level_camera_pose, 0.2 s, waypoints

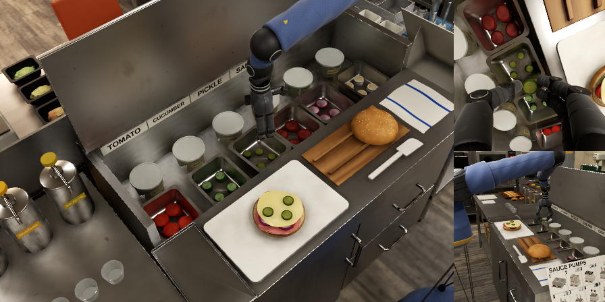R 33 1151 1045, 0 100 -1, 21 -1 -98, 26, tips 0 -25 176, 15 23 177, -15 24 178. Base. Camera 1369, -5 77 64, 100 7 0
R508788511500600499521499402026t500500500i500500500m500500500 B500500500

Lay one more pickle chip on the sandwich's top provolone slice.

R509787498501600499530499405025t500502499i500501500m500499500
